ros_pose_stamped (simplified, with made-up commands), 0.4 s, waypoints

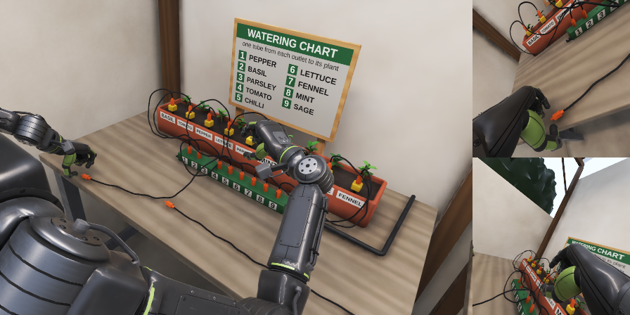R 561 -121 254, 21 73 -65, 42 53 74, 22, tips 15 21 125, 15 73 125, 7 44 75, -10 40 66, -22 39 60. L 377 356 29, 0 0 -100, -98 -18 0, 20, tips 16 -22 106, 17 -71 107, 6 -44 74, -10 -40 66, -22 -38 59. Base. Camera -23 -470 664, 70 45 -56, 58 -81 8
right_pose: {position: {x: 0.5607, y: -0.1214, z: 0.2535}, orientation: {x: 0.242, y: 0.874, z: 0.420, w: 0.006}}
right_gripper: {position: 0.0220}
right_thumb: {thumb_x: 0.0153, thumb_y: 0.0211, thumb_z: 0.1248}
right_index: {index_x: 0.0153, index_y: 0.0725, index_z: 0.1253}
right_middle: {middle_x: 0.0065, middle_y: 0.0436, middle_z: 0.0746}
right_ring: {ring_x: -0.0101, ring_y: 0.0402, ring_z: 0.0662}
right_little: {little_x: -0.0218, little_y: 0.0391, little_z: 0.0599}
left_pose: {position: {x: 0.3770, y: 0.3561, z: 0.0289}, orientation: {x: -0.768, y: 0.640, z: 0.003, w: 0.001}}
left_gripper: {position: 0.0203}
left_thumb: {thumb_x: 0.0164, thumb_y: -0.0220, thumb_z: 0.1061}
left_index: {index_x: 0.0168, index_y: -0.0709, index_z: 0.1073}
left_middle: {middle_x: 0.0061, middle_y: -0.0437, middle_z: 0.0741}
left_ring: {ring_x: -0.0098, ring_y: -0.0402, ring_z: 0.0659}
left_little: {little_x: -0.0216, little_y: -0.0385, little_z: 0.0593}
base: {forward: 0.0000, left: 0.0000, turn_left: 0.000}

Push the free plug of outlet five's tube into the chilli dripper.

right_pose: {position: {x: 0.5610, y: -0.1213, z: 0.2534}, orientation: {x: 0.242, y: 0.874, z: 0.420, w: 0.006}}
right_gripper: {position: 0.0221}
right_thumb: {thumb_x: 0.0154, thumb_y: 0.0209, thumb_z: 0.1248}
right_index: {index_x: 0.0148, index_y: 0.0726, index_z: 0.1254}
right_middle: {middle_x: 0.0065, middle_y: 0.0436, middle_z: 0.0748}
right_ring: {ring_x: -0.0102, ring_y: 0.0409, ring_z: 0.0662}
right_little: {little_x: -0.0213, little_y: 0.0384, little_z: 0.0594}
left_pose: {position: {x: 0.3854, y: 0.3607, z: 0.0009}, orientation: {x: -0.771, y: 0.637, z: 0.004, w: 0.000}}
left_gripper: {position: 0.0195}
left_thumb: {thumb_x: 0.0164, thumb_y: -0.0192, thumb_z: 0.1065}
left_index: {index_x: 0.0180, index_y: -0.0638, index_z: 0.1079}
left_middle: {middle_x: 0.0060, middle_y: -0.0437, middle_z: 0.0746}
left_ring: {ring_x: -0.0097, ring_y: -0.0403, ring_z: 0.0663}
left_little: {little_x: -0.0215, little_y: -0.0385, little_z: 0.0594}
base: {forward: -0.0001, left: -0.0001, turn_left: 0.000}
